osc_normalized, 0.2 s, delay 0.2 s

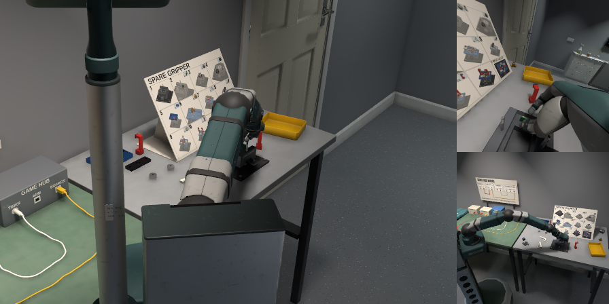R 813 -271 77, 36 26 -90, 61 -79 1, 7, tips 15 31 124, 15 62 126, 7 44 73. Base. Camera -905 156 1017, 85 -19 -49, -18 -98 6

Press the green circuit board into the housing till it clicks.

[-0.007, 0.013, -0.003, 0.008, 0.006, -0.001, 0.85, 0.000, 0.000, 0.000, 0.000, 0.000, 0.000, 0.000, 0.000, 0.000, 0.000, 0.000, 0.000]
